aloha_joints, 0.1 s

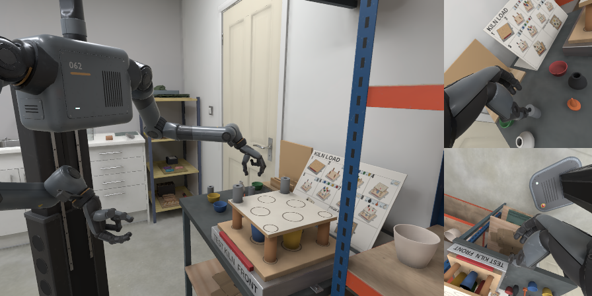R joints 13 51 -107 121 -46 -66 -86, 236 -42 111, 86 47 -21, -17 -12 -98, 38, tips 17 20 123, 26 74 125, 6 74 125, -13 40 66. L joints -20 36 16 101 34 -52 9, 422 564 130, 1 0 -100, -95 -33 -1, 43, tips 16 -17 124, 26 -76 125, 6 -76 125, -13 -41 66. Torso joints 881. Base. Camera 782 -541 498, -42 88 -21, 90 43 0
[-0.348, 0.636, 0.275, 1.764, 0.602, -0.909, 0.166, 0.45, 0.016, -0.017, 0.124, 0.026, -0.076, 0.125, 0.006, -0.076, 0.125, -0.013, -0.041, 0.066, 0.221, 0.891, -1.870, 2.118, -0.802, -1.154, -1.507, 0.39, 0.017, 0.020, 0.123, 0.026, 0.074, 0.125, 0.006, 0.074, 0.125, -0.013, 0.040, 0.066, 0.881, 0.000, 0.000, 0.000]

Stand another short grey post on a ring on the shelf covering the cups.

[-0.332, 0.607, 0.249, 1.667, 0.588, -0.827, 0.136, 0.45, 0.017, -0.017, 0.124, 0.026, -0.076, 0.125, 0.006, -0.076, 0.124, -0.013, -0.041, 0.066, 0.221, 0.892, -1.870, 2.117, -0.803, -1.153, -1.506, 0.39, 0.017, 0.020, 0.123, 0.026, 0.074, 0.125, 0.006, 0.074, 0.124, -0.013, 0.040, 0.066, 0.881, 0.000, 0.000, 0.000]
